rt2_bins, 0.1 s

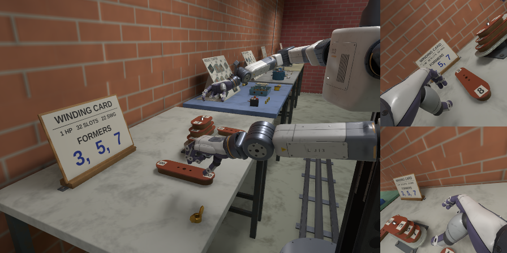R 564 -283 172, 28 77 -57, 94 -34 0, 83, tips 15 -2 124, 23 95 126, 6 96 125, -10 40 66, -21 40 59. L 624 288 102, 38 -24 -89, -74 49 -45, 39, tips 15 -20 125, 23 -74 125, 7 -74 125, -10 -40 66, -21 -39 60. Base. Camera 616 943 449, 5 -94 -33, -100 -5 0

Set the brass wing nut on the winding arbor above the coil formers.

0 128 128 128 128 128 128 36 128 128 128 128 128 128 128 128 128 128 128 128 128 128 128 128 144 125 138 138 130 151 128 128 128 128 128 128 128 128 128 128 128 128 128 128 128 128 128 128
